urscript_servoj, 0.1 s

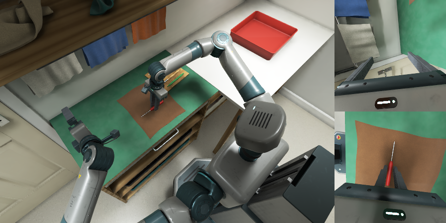R joints 109 17 -99 100 108 -76 -10, 559 31 18, 0 14 -99, 100 0 0, 23. L joints 134 79 -100 134 65 -71 -30, 580 400 251, 91 0 -42, -42 0 -91, 128. Torso joints 456. Base. Camera 84 365 903, 39 -35 -85, -67 -74 0
servoj([1.8968, 0.2954, -1.7254, 1.7397, 1.8894, -1.3220, -0.1714]) # right
rq_move(209) # right
servoj([2.3360, 1.3815, -1.7438, 2.3411, 1.1266, -1.2453, -0.5290]) # left
rq_move(0) # left
set_torso([0.456])
set_base([0.000, 0.000, 0.0000])

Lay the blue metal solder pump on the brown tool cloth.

servoj([1.9076, 0.2973, -1.7162, 1.7359, 1.9024, -1.3341, -0.1746]) # right
set_base([0.000, 0.000, 0.0001])
